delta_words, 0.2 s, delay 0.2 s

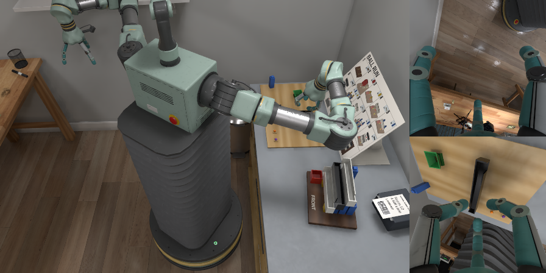R 364 1019 1015, -20 94 29, -35 21 -91, 37, tips 0 -27 146, 22 13 147, -23 13 147. L -641 890 1268, 0 100 0, 81 0 -58, 142, tips 0 82 147, 71 -41 147, -71 -41 147. Base. Camera 1170, -5 77 64, 100 7 0

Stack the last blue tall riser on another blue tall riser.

R left 40 down 15 away 107 cw 12 tipleft 1 close 1t500500500i500500500m500500500 L right 0 tipaway 0
